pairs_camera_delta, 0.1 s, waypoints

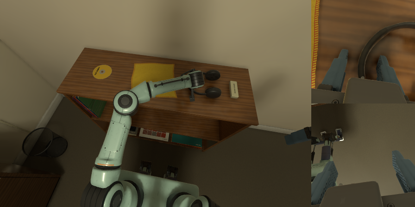R 472 122 420, 0 48 87, 98 16 -9, 94. L 191 -126 792, 11 -11 99, 98 16 -9, 50. Camera 1534, 0 -48 -87

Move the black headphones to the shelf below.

R: position x=+0 y=+0 z=+0 | L: position x=+0 y=+0 z=-1 grip=-7
